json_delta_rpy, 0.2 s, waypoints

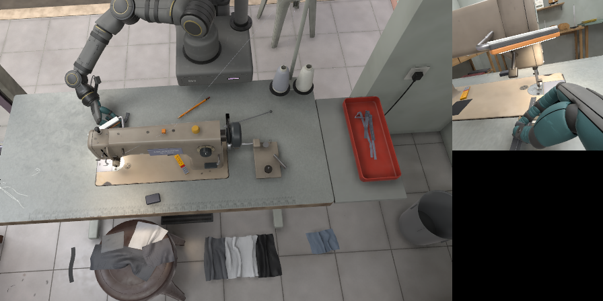R 315 -327 797, 19 82 -54, 98 -22 1, 0, tips 14 33 104, 14 46 105, 6 37 57. Base. Camera 994 68 1942, -43 0 -91, 5 100 -2

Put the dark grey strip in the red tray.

{"arm": {"position": {"x": -4.8, "y": -6.3, "z": 8.9}, "rotation": {"roll": 10.0, "pitch": -1.1, "yaw": -5.6}, "thumb": {"thumb_x": -0.7, "thumb_y": 3.2, "thumb_z": -1.1}, "index": {"index_x": 0.1, "index_y": -3.2, "index_z": -1.1}, "middle": {"middle_x": 0.0, "middle_y": -0.1, "middle_z": -0.2}}}
